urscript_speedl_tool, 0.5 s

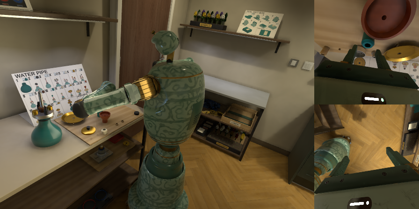R 327 542 1560, 0 100 0, 54 0 84, 110. L -323 633 1126, -35 88 32, -68 0 -73, 54. Base. Camera 716, 6 44 89, 99 -13 0

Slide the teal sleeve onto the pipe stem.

speedl(in_tool([0.000, 0.000, 0.000, 0.00, 0.00, 0.00]), a=5) # right
rq_move(0) # right
speedl(in_tool([0.010, 0.001, 0.014, 0.00, 0.00, 0.00]), a=5) # left
rq_move(131) # left
set_base([0.000, 0.000, 0.000])
